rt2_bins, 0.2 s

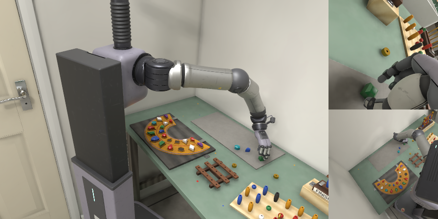R 418 -479 796, 0 0 -100, -70 -72 0, 17, tips 12 18 104, 13 60 105, 5 36 62, -8 34 55. Base. Camera -570 -684 1527, 69 54 -49, 62 -78 1

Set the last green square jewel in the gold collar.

0 128 129 123 127 128 128 221 128 132 128 128 124 128 128 128 128 128 128 128 128 128 128
